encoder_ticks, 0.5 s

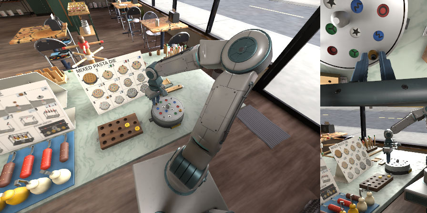R joints 59 34 76 122 -41 57 -162, 459 10 90, 0 0 -100, -37 93 0, 19. Torso joints 440. Camera -4 127 627, 61 -19 -77, -30 -95 0
2718,2436,2916,3431,1587,2691,206,19,440

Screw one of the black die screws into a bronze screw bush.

2719,2435,2916,3430,1588,2692,205,0,440
